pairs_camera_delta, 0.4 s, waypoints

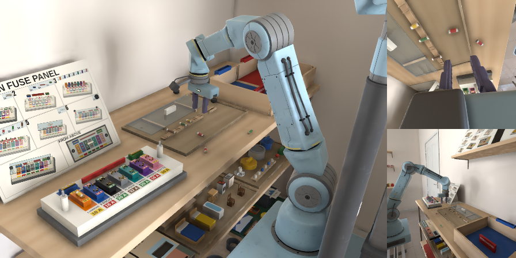R 10 -79 1324, -6 88 46, 72 36 -60, 33. Base. Camera 677, 5 -88 -47

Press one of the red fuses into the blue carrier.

position x=+10 y=+37 z=+42 rotation rx=+0.6 ry=+0.6 rz=-0.1 | base forward=+0 left=+0 turn_left=+0.0
